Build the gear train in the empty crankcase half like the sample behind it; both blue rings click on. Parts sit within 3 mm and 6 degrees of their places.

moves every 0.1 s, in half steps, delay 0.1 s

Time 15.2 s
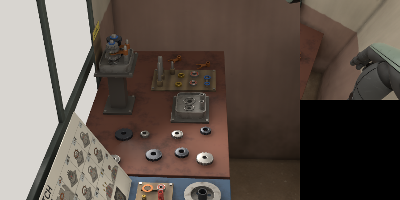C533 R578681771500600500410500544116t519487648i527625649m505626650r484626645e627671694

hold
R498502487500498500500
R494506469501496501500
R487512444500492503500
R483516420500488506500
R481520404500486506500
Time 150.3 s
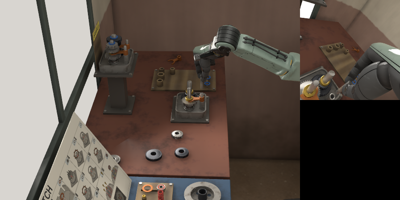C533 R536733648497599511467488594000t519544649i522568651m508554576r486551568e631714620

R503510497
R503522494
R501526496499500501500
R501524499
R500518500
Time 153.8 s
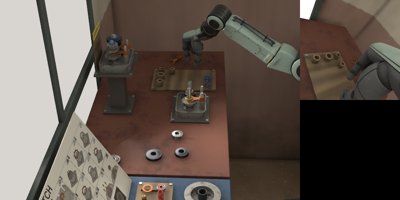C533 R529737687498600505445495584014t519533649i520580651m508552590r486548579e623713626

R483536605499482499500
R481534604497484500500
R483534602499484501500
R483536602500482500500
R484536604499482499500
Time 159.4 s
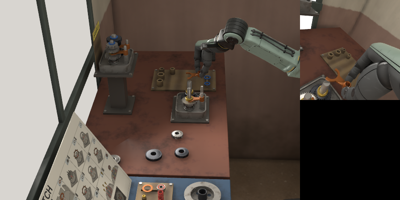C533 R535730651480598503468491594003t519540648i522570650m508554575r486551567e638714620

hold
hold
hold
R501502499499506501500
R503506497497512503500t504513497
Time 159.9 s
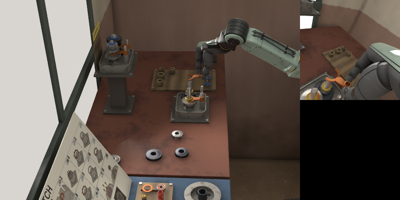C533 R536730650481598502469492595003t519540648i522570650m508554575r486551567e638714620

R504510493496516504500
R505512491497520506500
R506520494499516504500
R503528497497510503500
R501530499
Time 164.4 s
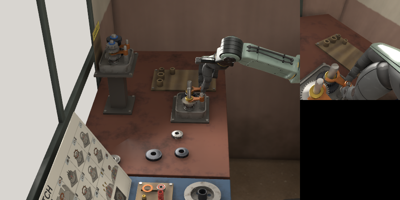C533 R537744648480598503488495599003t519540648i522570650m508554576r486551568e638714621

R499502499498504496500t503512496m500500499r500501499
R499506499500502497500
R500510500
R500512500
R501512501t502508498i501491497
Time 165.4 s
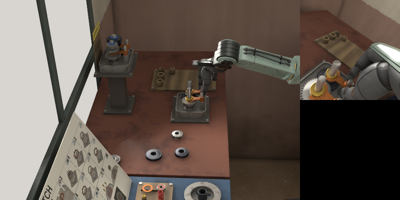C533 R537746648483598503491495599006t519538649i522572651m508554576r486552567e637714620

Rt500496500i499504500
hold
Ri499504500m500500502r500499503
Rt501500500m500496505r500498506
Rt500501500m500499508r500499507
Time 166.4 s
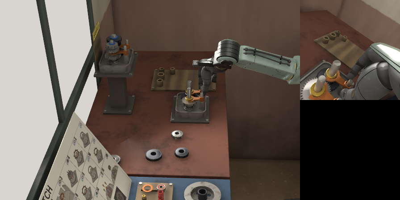C533 R537746648483598503491495599010t520535648i521577650m508551585r487549578e637714620

R500486500
R500474500m500500503
R500464500
R500460500m499501502
R500466500
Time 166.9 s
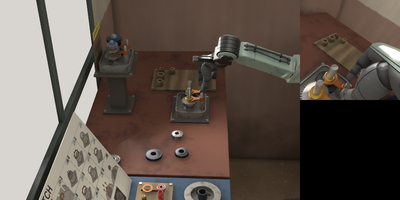C533 R537740648482598503491495599010t520535648i521577650m508551589r487548580e635714620

R500478500
R500490500
hold
hold
Ri500501500
Rt500493502i500510503m500501508
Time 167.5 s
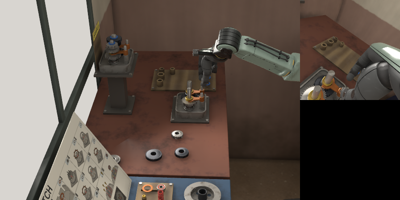C533 R537736648483598503491495599010t520535648i521577650m508552589r487548580e633714620

Rt499477503i501523503m499510532
Rt500462501i504534501m498541554
Rt500461497i507534497m499568547
Rt501474496i507524496m502560524
Ri506512497m502530503
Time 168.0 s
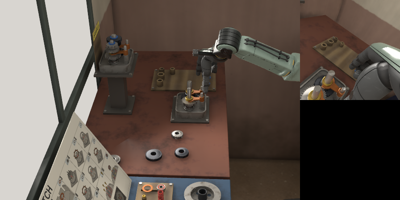C533 R537736648483598503491495599109t519491649i527621650m507615650r487548580e633714620

Ri503504499m502511499
hold
R500494500
R498476496
R494462486500498500500t500507501i500498500m500497500
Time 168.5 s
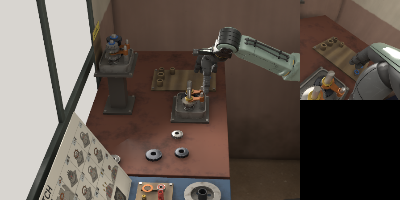C533 R537735647483598503491495599116t520487647i530625649m508625649r487548580e633714620

R486456462500494497500t500511501i500494500m500493500
R479460435500488494500t500512501i500492501m500490501
R473480416501484493500t500511500i500491500m500489500
R468502406501482493500t499510500i500490500m500489500
R468518403498480493500t499510500i500490500m500489500
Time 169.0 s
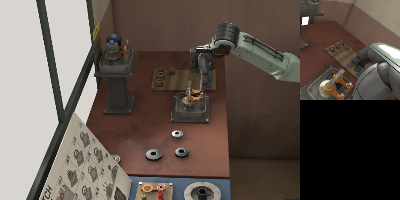C533 R531727629487599503479495598088t520504649i530612650m508611650r487548580e622713617

R469528407498480493500t500511500i501490500m500490500
R471540412498480493500t500511500i500490500m500490500
R471548414498480493500t500509500i500490500m500490500
R473556416498480493500t500503500i500495500m500495500
R473558419500482494500t500502500i500495500m500495500
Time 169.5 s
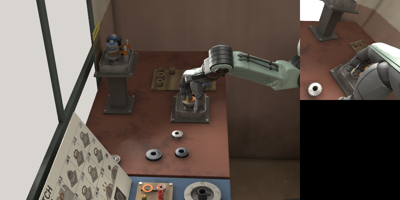C533 R524737607493600501463496593060t519518649i530598650m508597650r487548580e617712612

R474560420498482493500t500499500i500499500m500499500
R474560423497480494500t500504500i500497500m500497500r500501498
R476556427498482496500t500501500m500499500r500501500
R477550434498484496500t500502500m500498500
R483536451497488497500t500499500i500499500m500499500r500500501
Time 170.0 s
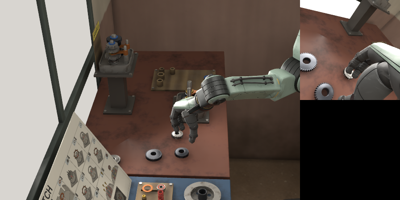C533 R517752586499600501448498585055t519520649i531594650m508593650r487549579e611709606

R491522469499492499500m499500500
R497512486m500501500
hold
hold
R494512500497500500500
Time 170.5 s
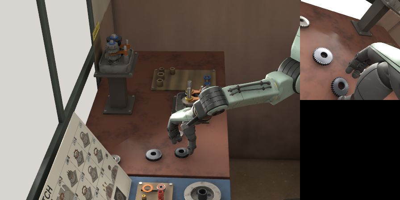C533 R515757580500600501444499583055t519519649i531593650m508593650r487549580e608708603

R489526497
R491528497
R497524500
R501514501
hold
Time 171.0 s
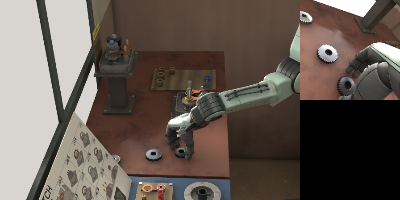C533 R513763580500600500444500583055t519519649i531593650m508593650r487549580e607708602

hold
Rt500502500i500498500m500498500
Rt500505500i500495500m500495500
hold
Rt500505500i500495500m500495500
Rt500504500i500495500m500495500
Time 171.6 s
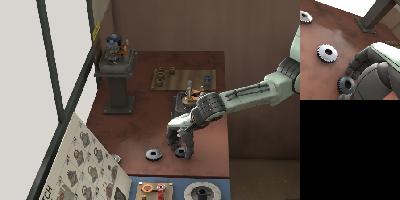C533 R514763580500600500444500583045t520524649i531588650m508588650r487549580e607708603

Rt500504500i500495500m500495500
Rt500501500i500495500m500495500
Rt500499500i500495500m500495500
Rt500506499i500498500m500499500
Rt501513498i500497499m500498499r500500496
Rt501519496i499495498m500496498
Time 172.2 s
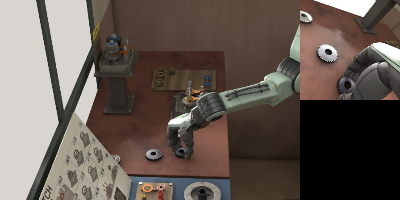C533 R513763580500600499444500583039t519524649i531582650m508582650r487549580e607708603

Rt501516496m500494497
Rt501516496i499491498m500492497r500500497
Rt502515497r500500497
Rr500500497
R500496500r500501497
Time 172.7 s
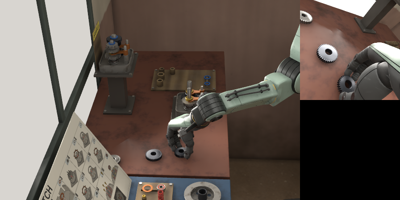C533 R514763580500600500444500583036t519528648i531583650m508583649r487549574e607708603

R500482503
R500464511r500501497
R507452537
R511446563r500501497
R515444580
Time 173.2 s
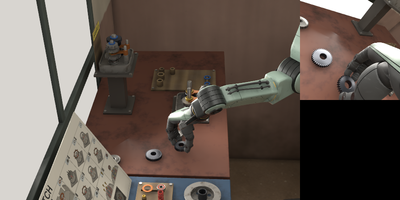C533 R514756583500600499444500583036t519528648i531583650m508583649r487550569e609709604

R515444586
R515446586
R515446583
R515446583
R515446586
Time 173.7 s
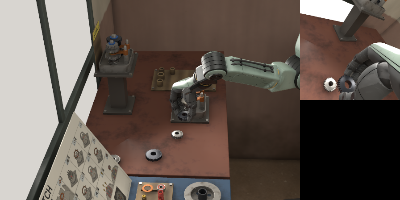C533 R519739609500600499444501583036t519528648i531583650m508583649r486551567e616711614

R515446586
R513448587
R515458592
R516466593
R516476590
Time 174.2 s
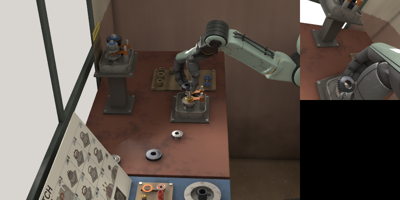C533 R522727630500600499444501583036t519528648i531583650m508583649r486551567e617712618

R513484585
R512492566
R508496544
R503498520
hold
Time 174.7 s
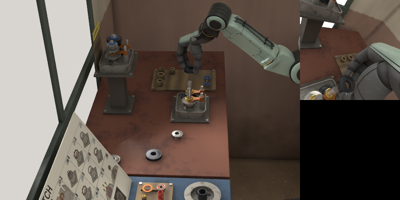C533 R526723650500600499444501583036t519528648i531583650m508583649r486551567e619712622

hold
R497516494
R496532490
R494540489501500501500
R496542490
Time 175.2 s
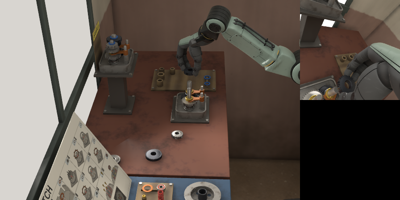C533 R526727650500600499444501583036t519528648i531583650m508583649r486551567e620712622

R498538493t503516497m499492498r500501500
R500532497
R500536500500500500500
R500542500
R500536500
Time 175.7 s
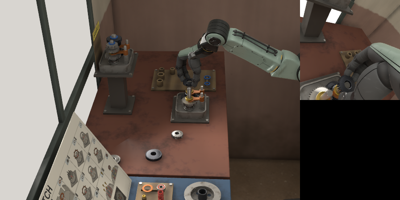C533 R525737649500600500444500583036t520527649i531583650m508582650r486552567e625713621

R500524500t501512498i499494499m500495499
R500514500t500504500i500498500m500498500
R500506500t500499500i500501500m500500499
Rm500500499
Ri500501500m500501500
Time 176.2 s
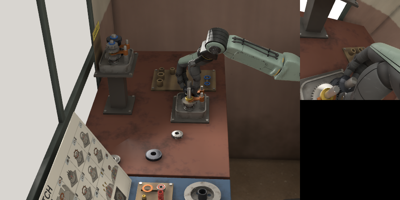C533 R525744649500600500444500583038t520526649i531584650m508583650r486552567e627713621

Rt500499500i500501500m500501500
Rt500498500i500502500m500503500
R500496500
R500480500t500499500m500502500r500499502
R500458500t500501500i500501500m500501500r500498506
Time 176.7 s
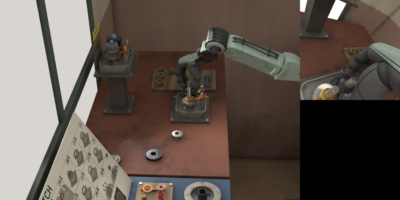C533 R525743649500600500444500583044t520524649i531586650m508586650r486552568e627713621

R500432497r500497508
R496416493500498500500t499500500i500502500m500502500r500498508
R475426474500488500500t499495500i499505500m500505500r500499506
R454452450500480497500t499494500i499506500m500507500
R440490435500474497500t500495500i500505500
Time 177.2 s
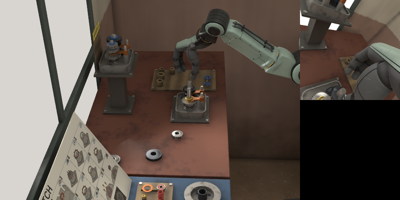C533 R520724643500600500437499578052t519521649i530591650m508592650r487548579e616712621

R433522428500470500500r500500501
R432536427499470501500
R433538428499470501500
R433538428499470501500
R433538425499470501500
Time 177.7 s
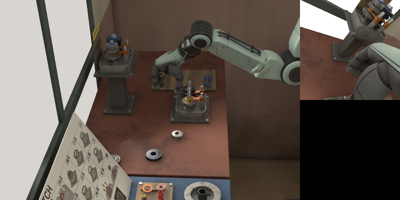C533 R503731625500600501420500560057t519519649i531594650m508594650r487548580e608710618

R433538425499468501500
R432538427499468501500
R432538427499470501500
R432538427499470501500
R432538427499470504500
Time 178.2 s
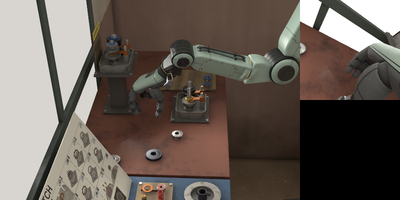C533 R483743603501600501405501531057t519519649i531594650m508594650r487548580e594704613

R432538427497470503500
R435538427499470501500
R433536428499470501500
R439534434497472503500
R443530441497476503500
